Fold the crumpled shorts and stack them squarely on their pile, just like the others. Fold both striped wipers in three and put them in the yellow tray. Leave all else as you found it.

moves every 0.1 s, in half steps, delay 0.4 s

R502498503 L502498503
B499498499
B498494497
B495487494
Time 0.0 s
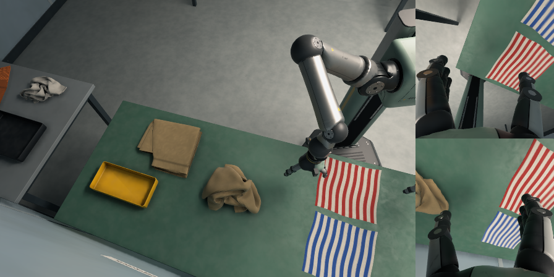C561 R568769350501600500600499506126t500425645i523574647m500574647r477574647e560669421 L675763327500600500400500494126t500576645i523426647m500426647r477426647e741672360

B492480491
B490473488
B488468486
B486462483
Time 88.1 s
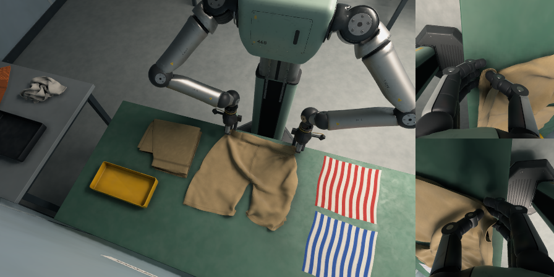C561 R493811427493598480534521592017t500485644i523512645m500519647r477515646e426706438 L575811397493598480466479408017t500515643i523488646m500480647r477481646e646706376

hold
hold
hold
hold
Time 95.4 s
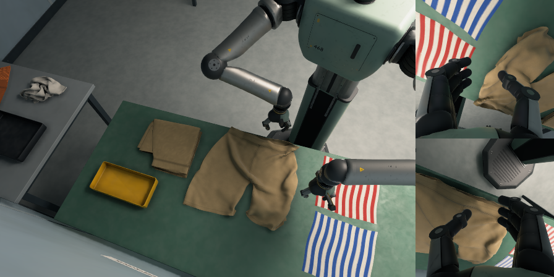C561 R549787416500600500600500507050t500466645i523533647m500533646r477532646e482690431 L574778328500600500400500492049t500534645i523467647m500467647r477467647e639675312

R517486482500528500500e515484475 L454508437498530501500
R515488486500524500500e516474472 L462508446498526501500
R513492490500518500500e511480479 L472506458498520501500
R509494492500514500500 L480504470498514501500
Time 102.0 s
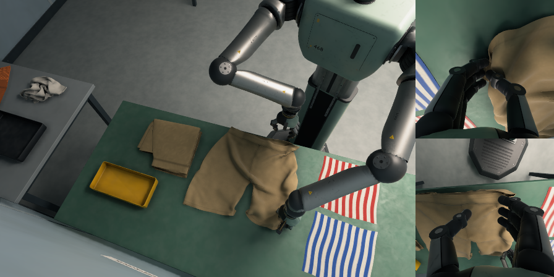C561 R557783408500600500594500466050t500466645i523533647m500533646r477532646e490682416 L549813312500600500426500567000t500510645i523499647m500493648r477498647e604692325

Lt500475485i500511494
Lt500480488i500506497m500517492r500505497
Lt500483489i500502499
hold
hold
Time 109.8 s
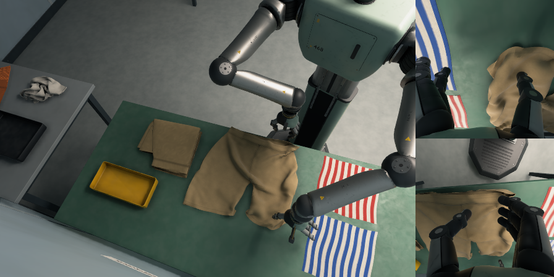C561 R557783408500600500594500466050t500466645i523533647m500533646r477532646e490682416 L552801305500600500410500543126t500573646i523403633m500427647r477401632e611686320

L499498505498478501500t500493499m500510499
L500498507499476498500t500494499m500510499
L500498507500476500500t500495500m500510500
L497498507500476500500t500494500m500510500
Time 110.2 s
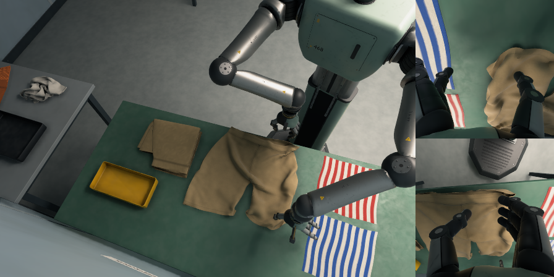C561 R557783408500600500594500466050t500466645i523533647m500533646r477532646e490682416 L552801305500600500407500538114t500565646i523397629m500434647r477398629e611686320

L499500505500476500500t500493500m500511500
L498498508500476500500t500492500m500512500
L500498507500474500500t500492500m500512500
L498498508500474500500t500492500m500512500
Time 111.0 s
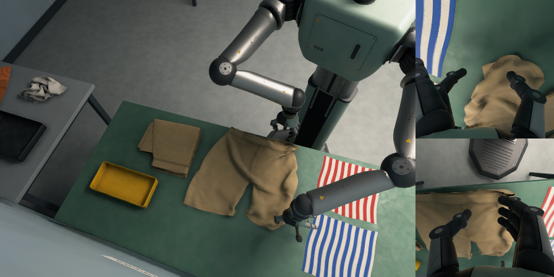C561 R557783408500600500594500466050t500466645i523533647m500533646r477532646e490682416 L551801307500600500400500502073t500551645i523397629m500460647r477398629e612689321

L500500507498476501500t500490500
L498498508498476501500t500489500
L498498508500476500500t500497499m500505499
L499498505500476500500t500489497i500504503m500518494r500502502
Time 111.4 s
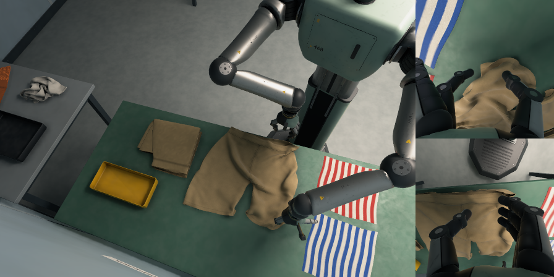C561 R557783408500600500594500466050t500466645i523533647m500533646r477532646e490682416 L551801308500600500401500484051t500541645i523397629m500473647r477398629e612690321

L499498505499476498500t500497500i500501500m500499500r500500499
L500498507499474498500t500497500m500499501
L498498508500474500500t500499501i500498498m500490503r500498498
L498498508500476500500i500499500m500495501r500498498
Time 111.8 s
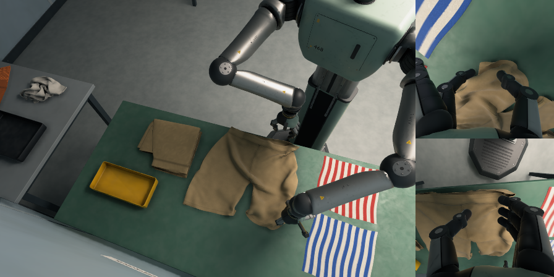C561 R557783408500600500594500466050t500466645i523533647m500533646r477532646e490682416 L550802310500600500406500466038t500532645i523397629m500476647r477398629e613692322

L499498505500476500500
L497498507500476500500i500499500
L498500508500476500500
L498500508500476500500r500497498
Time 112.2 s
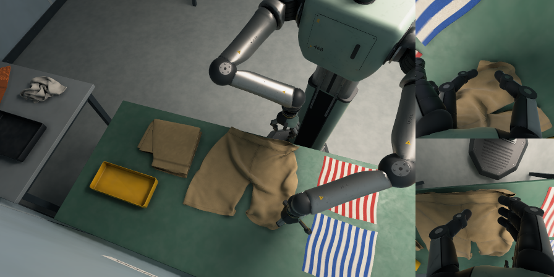C561 R557783408500600500594500466050t500466645i523533647m500533646r477532646e490682416 L550802310500600500414500449031t500528645i523399629m500479646r477401632e613693322

L499498505498476501500
L499498505498478501500r500496496
L500498507500484500500
L499498505500488500500r500498498
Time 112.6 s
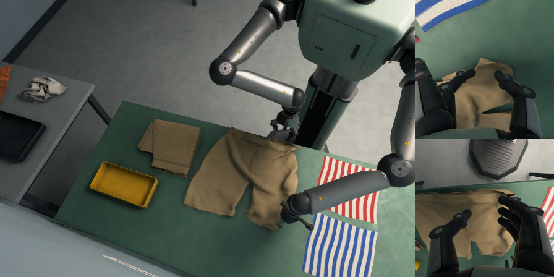C561 R557783408500600500594500466050t500466645i523533647m500533646r477532646e490682416 L549802311500600500425500434034t500527645i523398630m500475647r477402633e613695323

L500498504500492500500
hold
hold
hold
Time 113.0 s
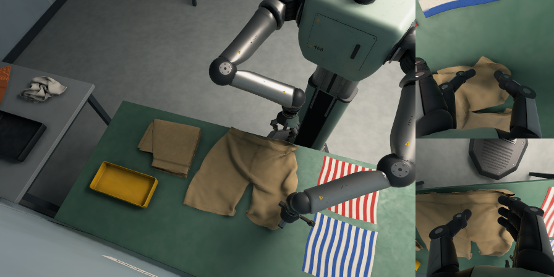C561 R557783408500600500594500466050t500466645i523533647m500533646r477532646e490682416 L549802312500600500437500423034t500527645i523398630m500475647r477398630e613696323

L503504501t500499500i500499499m500501500
L503510501t500494499i500501500m500508498r500502502
L504516502t500499500i500499499m500501500r500500501
L504520502t500496499m500506499r500501501
L504522502t500501500i500497498m500498501r500500499
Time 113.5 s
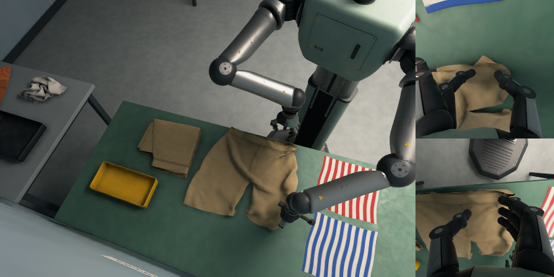C561 R557783408500600500594500466050t500466645i523533647m500533646r477532646e490682416 L548802312500600500439500420034t500527645i523398630m500475647r477397629e613696324

L502522503i500496496
L497522507i500498498r500497497
L491520508r500498498
L489516509
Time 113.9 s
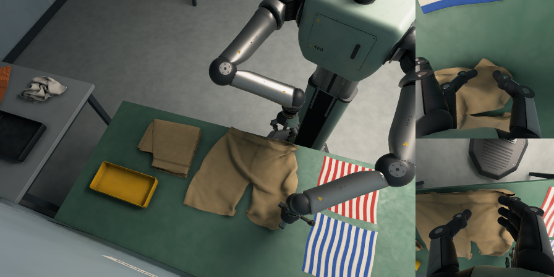C561 R557783408500600500594500466050t500466645i523533647m500533646r477532646e490682416 L549806312500600500439500421027t500524645i523400632m500479646r477398629e613698325

L493512507
L494510506
L498510504r500498498
Lm500499500
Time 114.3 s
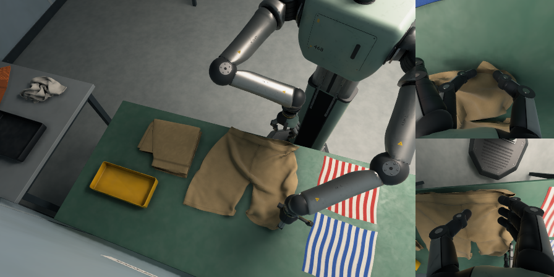C561 R557783408500600500594500466050t500466645i523533647m500533646r477532646e490682416 L548811313500600500439500421029t500524644i523398629m500478647r477401632e610701327

hold
Lr500498498
hold
Lt500500501m500501501r500494494
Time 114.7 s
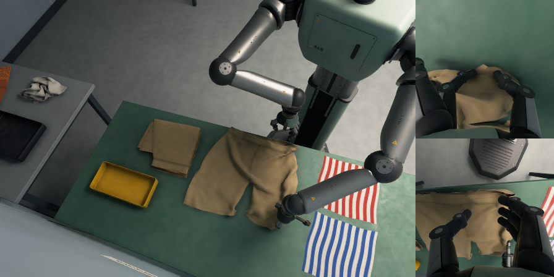C561 R557783408500600500594500466050t500466645i523533647m500533646r477532646e490682416 L547814314500600500439500421029t500524644i523397629m500477646r477402634e608702329

Lt500496500m500504500
hold
Lt500496500m500505500
Lt500496500m500505500
Lt500496500
Lt500496500m500505500
Lt500496500m500505500
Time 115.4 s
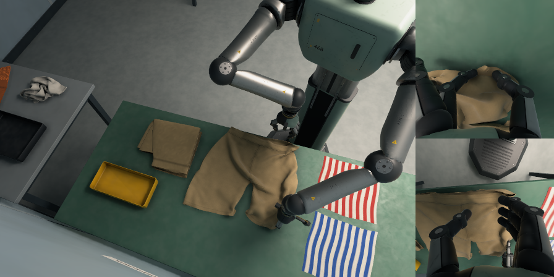C561 R557783408500600500594500466050t500466645i523533647m500533646r477532646e490682416 L547813314500600500439500421025t500522645i523397629m500479646r477403634e608702329

Lt500496500m500505500
Lt500496500m500505500
Lt500496500m500505500
Lt500496500m500505500
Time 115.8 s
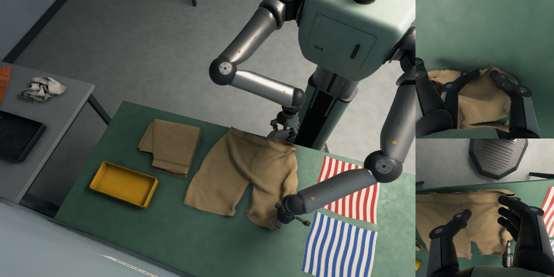C561 R557783408500600500594500466050t500466645i523533647m500533646r477532646e490682416 L547813314500600500439500421017t500518644i523397629m500484646r477402633e608702329

Lt500496500m500505500
Lt500496500m500505500
Lt500495500m500506500
Lt500495500m500506500
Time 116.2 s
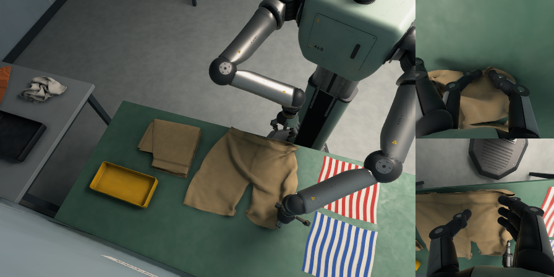C561 R557783408500600500594500466050t500466645i523533647m500533646r477532646e490682416 L547813314500600500439500421009t500515645i523397629m500488647r477402633e608702329

Lt500499499m500503499
Lt500488495i500503502m500519491r500497497
Lt500477488i500506505m500533479r500499500
Lt500471483i500506505m500540470r500503502
Li500506505m500539471r500505504
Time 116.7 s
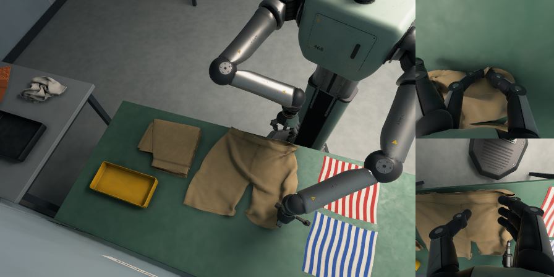C561 R557783408500600500594500466050t500466645i523533647m500533646r477532646e490682416 L546813314500600500439500421003t500512646i523397629m500492648r477402633e608702329

Li500506505r500506505
Li500507505r500507505
Li500507504r500505503
Li500507504r500504502
Li500507504r500504503
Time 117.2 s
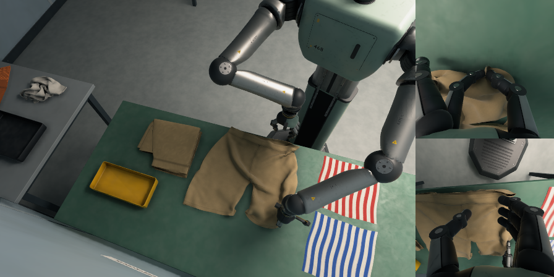C561 R557783408500600500594500466050t500466645i523533647m500533646r477532646e490682416 L546813314500600500439500421000t500511645i523404634m500494646r477405635e608702329

Li500507504r500506504
Li500507504
Lr500501500
Li500504501
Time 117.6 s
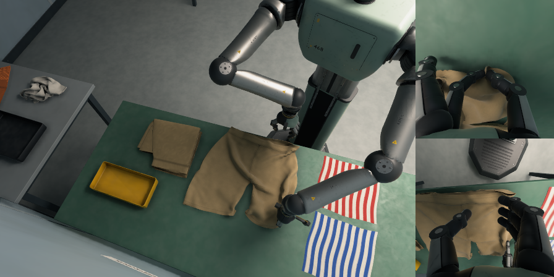C561 R557783408500600500594500466050t500466645i523533647m500533646r477532646e490682416 L546813314500600500439500421000t500511645i523412640m500494646r477411639e608702329

Lr500501500
Li500501500r500504502
Lr500506503
hold
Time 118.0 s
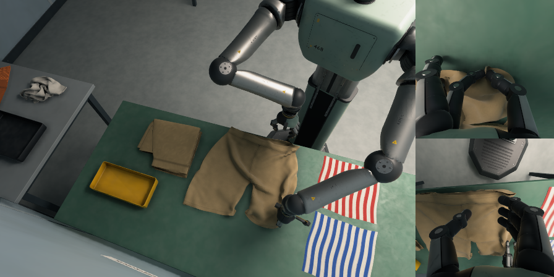C561 R557783408500600500594500466050t500466645i523533647m500533646r477532646e490682416 L546813314500600500439500421000t500511645i523420644m500494646r477415642e608702329

Lr500505502
Lr500505502
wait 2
L506492499
L510482494
L513476487500502500500
L516474483500506500500
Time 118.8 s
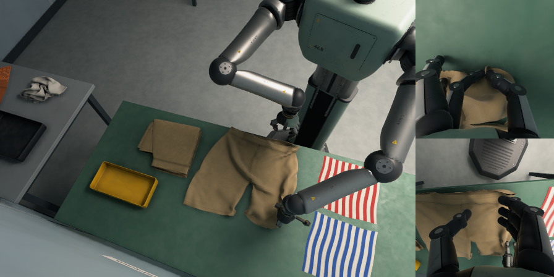C561 R557783408500600500594500466050t500466645i523533647m500533646r477532646e490682416 L547813314500600500439500421000t500511645i523422645m500494646r477420644e608702329

L515476479500512500500
L517482478500516500500
L517486478500518500500
L518486475500518500500
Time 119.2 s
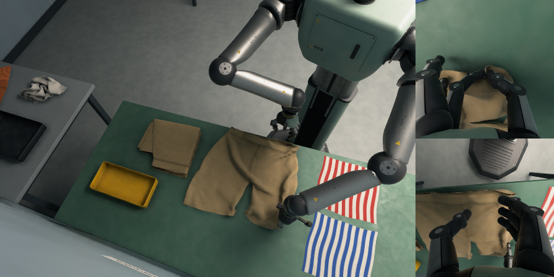C561 R557783408500600500594500466050t500466645i523533647m500533646r477532646e490682416 L548811312500600500439500421000t500511645i523422645m500494646r477421644e610701327

L516488476500518500500
L516490476500518500500
L516492476500516500500
L514494480500514500500
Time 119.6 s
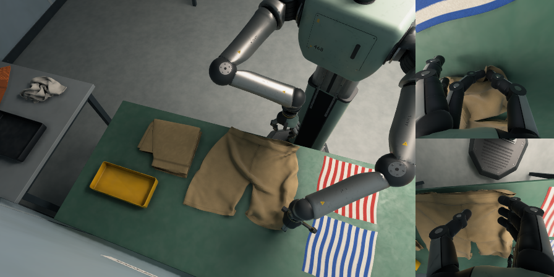C561 R557783408500600500594500466050t500466645i523533647m500533646r477532646e490682416 L552807307500600500430500428000t500511645i523422645m500494646r477422645e613697324

L509496485498510501500
L506498491498508501500
L505498497
hold
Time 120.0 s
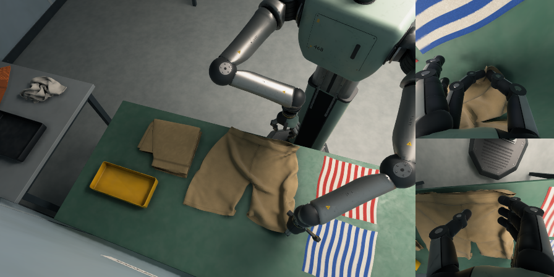C561 R557783408500600500594500466050t500466645i523533647m500533646r477532646e490682416 L555805301500600500422500438000t500511645i523422645m500495646r477422645e615695322

L501498502
hold
hold
hold
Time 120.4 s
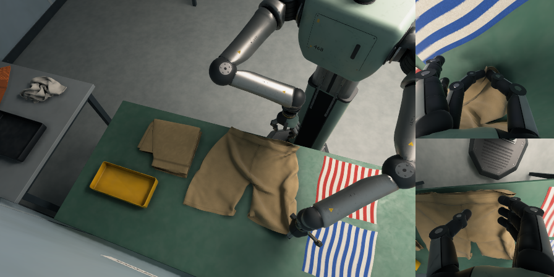C561 R557783408500600500594500466050t500466645i523533647m500533646r477532646e490682416 L556805298500600500418499443000t500511645i523422645m500495646r477422645e616694322

hold
R506502499 L503498498500504500500
R511508495 L506498494500506500500
R517512494 L505496490499508498500
R521514492 L509496488499510498500
R523516491 L508496486500512500500
R524518490 L508498483500512500500
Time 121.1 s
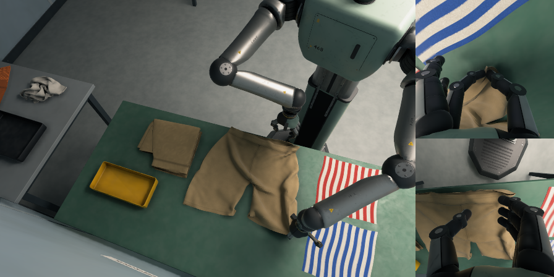C561 R557783407500600500594500466050t500466645i523533647m500533646r477532646e491682416 L557805298500600500417500444000t500511645i523422645m500495646r477422645e616694322

R523518488 L510498482500512500500
R524518490 L509498485500512500500
R524516490 L509496485500512500500
R524516490 L509496485500512500500
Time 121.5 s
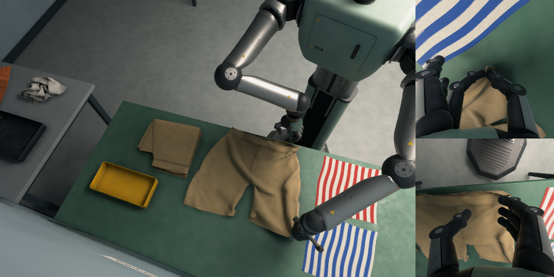C561 R562787405500600500594500466050t500466645i523533647m500533646r477532646e495685413 L558805294500600500413500451000t500511645i523422645m500495646r477422645e615693322

R523516491 L509498485498512501500
R519514493 L507498489498510501500
R513510494 L505496492500508500500
R510506497 L504496495
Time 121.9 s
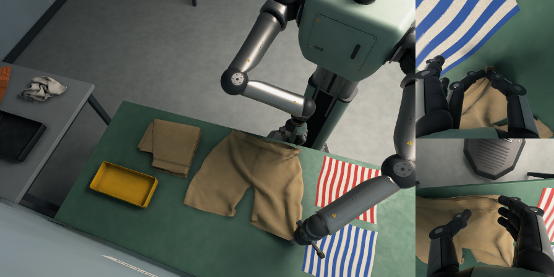C561 R567791402500600500594500466050t500466645i523533647m500533646r477532646e500689410 L560805290500600500409500459000t500511645i523422645m500495646r477422645e614693322

R504502500 L503498498499502498500
hold
L500496504
hold
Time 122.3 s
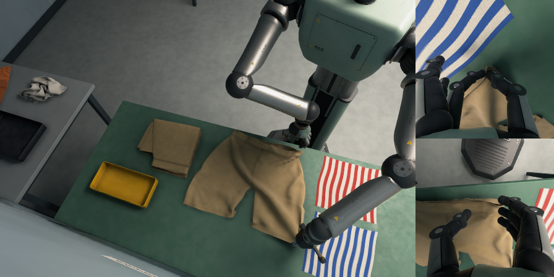C561 R571794400500600500594500466050t500466645i523533647m500533646r477532646e504692409 L561805287500600500406500466000t500511645i523422645m500495646r477422645e614692321

hold
Ri500501500r500501501
Rt500493502i500510502m500506502r500511502
Rt500480504i500530501m500519503r500529502
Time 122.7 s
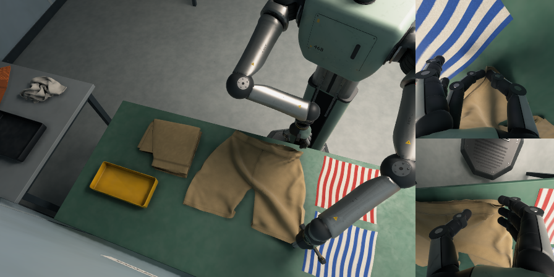C561 R571794400500600500594500466050t500466645i523533647m500533646r477532646e505692408 L561805287500600500406500466000t500511645i523422645m500495646r477422645e613692322

Rt500467502i500549494m500532502r500548495
Rt500468499i500550487m500533498r500555483
Rt500475497i500535486m500523497r500536485
Rt500486497i500519489r500521488
Rt500492498i500510493r500511492
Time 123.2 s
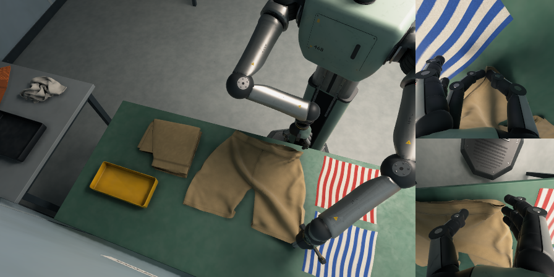C561 R571794400500600500594500466072t500455648i523551649m500545649r477551649e505692408 L562805287500600500406500466000t500511645i523422645m500495646r477422645e614692322

Rt500497499i500507495
R501500502t500500499i500506495m500499500
R501500502500494500500t500505500i500504497m500495500
R503500501500488500500t500508500m500492500
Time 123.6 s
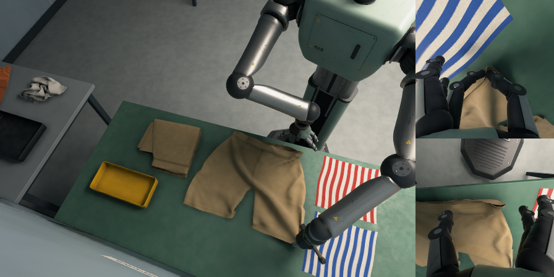C561 R571794400500600500594500466126t500427646i523595635m500573647r477598633e505692408 L562805287500600500406500466000t500511645i523422645m500495646r477422645e613692322

R502500499500482500500t500510499m500490499
R502500499500478500500t500510499m500490499e505488492
R503500498500474500500t500508499m500490499
R505502497500472500500t500507500m500490500
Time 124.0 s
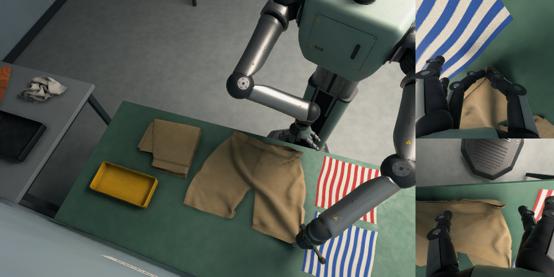C561 R571794400500600500595500468124t500428646i523602629m500570647r477602630e505692408 L561805287500600500406500466000t500511645i523422645m500495646r477422645e613692322

R503502498500472500500t500506500m500489500
R503500498500472500500t500506500m500489501
R503500498500472500500t500507499m500488500
R503502498500472500500t500508500m500488500
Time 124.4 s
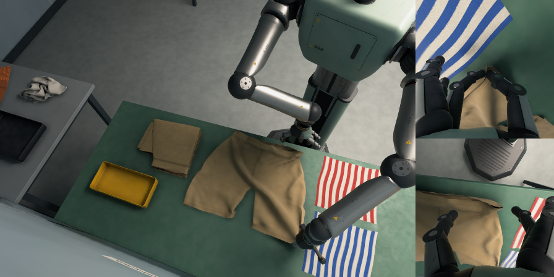C561 R572794399500600500599500486100t500439645i523603629m500557646r477602630e506690406 L561805287500600500406500466000t500511645i523422645m500495646r477422645e613692322

R503502498499472498500t500508500m500488500
R503500498499472498500t500509500m500489500
R503500498500472500500t500509500m500490500
R503502498500472500500t500509500m500495500e510486489
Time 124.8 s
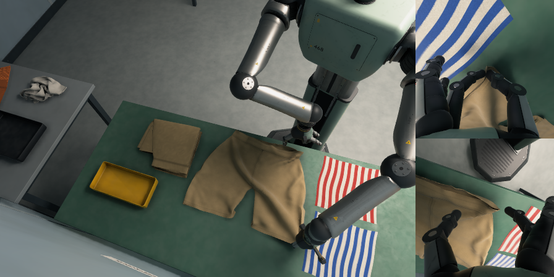C561 R573795397500600500600500507079t500446645i523603629m500544647r477602630e508689405 L561805287500600500406500466000t500511645i523422645m500495646r477422645e613692322

R503502498498472501500t500509500m500496500
R503500498498472501500t500510500
R503500498500472500500t500511500
R503500498500472500500t500503499m500493498
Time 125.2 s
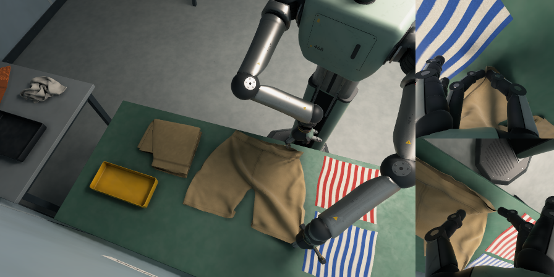C561 R574795397500600500596500528058t500455645i523603629m500531647r477602630e509688404 L561805287500600500406500466000t500511645i523422645m500495646r477422645e613692322

R503500498500470500500t500511497i500496504m500480494r500497503
R503502498500470500500t500502500i500500499m500501500r500500499e500502500
R503502498500472500500t500504500i500500499m500500501r500500499e495516508
R503502498500474500500t500500501i500502498m500511503r500502498
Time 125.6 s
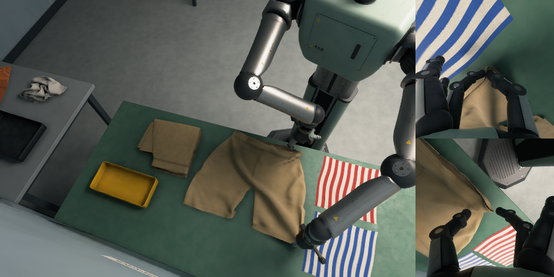C561 R574796395500600500588500548045t500466645i523603629m500528647r477602630e511686402 L562805287500600500406500466000t500511645i523422645m500495646r477422645e613692322

R502500496500472500500
R503500498500472500500
R503500498500472500500e499506503
R503502498500472500500e494516509
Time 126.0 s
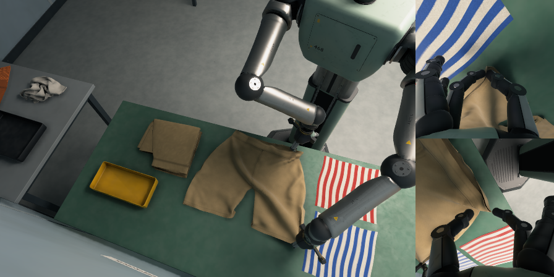C561 R575796394500600500575500566034t500470644i523601630m500522646r477601630e512686401 L562805287500600500406500466000t500511645i523422645m500495646r477422645e613692322

R503502498500472500500
R503502498500472500500
R503500498500474500500
R503500498500478500500
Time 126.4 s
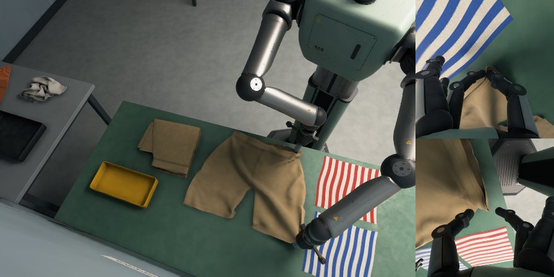C561 R576797393500600500559500581040t500470645i523603629m500528647r477603629e513686401 L562805287500600500406500466000t500511645i523422645m500495646r477422645e613692322

R503500501500484500500e499506503
R501500502500488500500
Re494508506
hold
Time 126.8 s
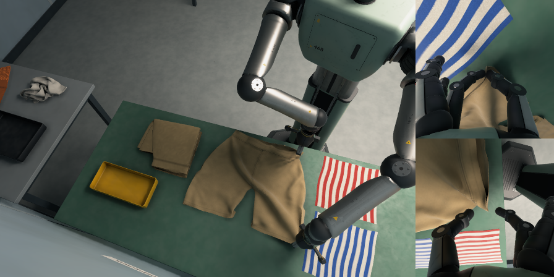C561 R577797392500600500542500591040t500470645i523603629m500528647r477603629e514687401 L561805287500600500406500466000t500511645i523422645m500495646r477422645e613692322

hold
hold
R501508502
R501516502
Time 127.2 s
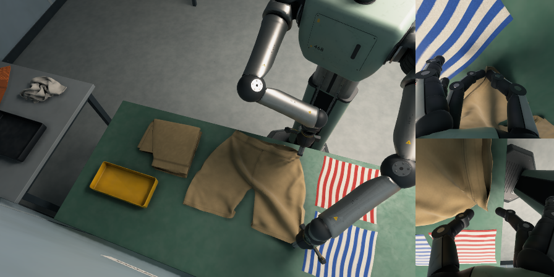C561 R577797392500600500535500594040t500470645i523603629m500528647r477603629e514688401 L561805287500600500406500466000t500511645i523422645m500495646r477422645e613692322

R501526502e498530513
R499536503500498500500e496546521
R499540503e500542519
R501536502e505528511
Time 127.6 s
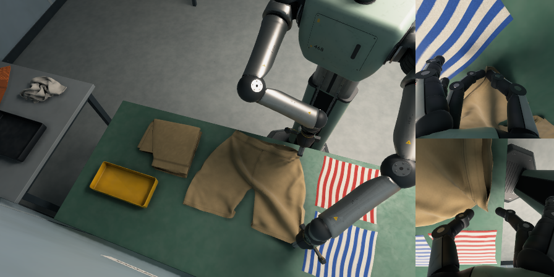C561 R577799392500600500535500594040t500470645i523603629m500528647r477603629e514689401 L562805287500600500406500466000t500511645i523422645m500495646r477422645e613692322

R501528502e506516506
R499518503
R499508503
hold
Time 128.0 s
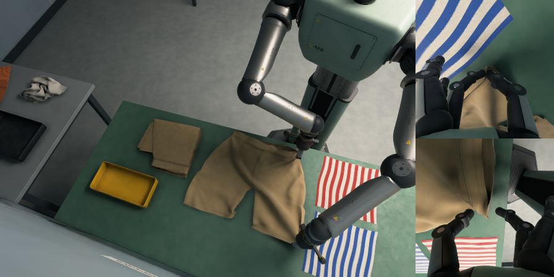C561 R577807392500600500535500594040t500470645i523602629m500528647r477603629e514696404 L561805287500600500406500466000t500511645i523422645m500495646r477422645e613692322

hold
hold
Rt500501500m500498500
Rt500505500m500495500
